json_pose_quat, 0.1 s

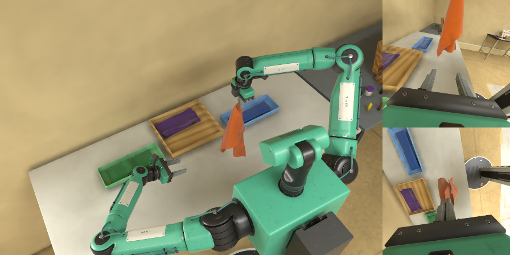R 523 -119 453, 0 -2 -100, -100 3 0, 2. L 521 187 195, 2 -95 -31, -100 -2 0, 51. Base. Camera -326 536 1566, 58 -28 -77, -46 -89 -2
{"right": {"position": [0.523, -0.119, 0.453], "rotation": [0.006, 0.695, -0.719, 0.005], "gripper": 0.002}, "left": {"position": [0.521, 0.187, 0.195], "rotation": [0.413, 0.577, -0.566, 0.419], "gripper": 0.051}, "base": [0.000, 0.000, 0.000]}

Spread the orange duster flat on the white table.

{"right": {"position": [0.524, -0.118, 0.453], "rotation": [0.005, 0.654, -0.756, 0.005], "gripper": 0.000}, "left": {"position": [0.519, 0.183, 0.198], "rotation": [0.409, 0.580, -0.560, 0.426]}}
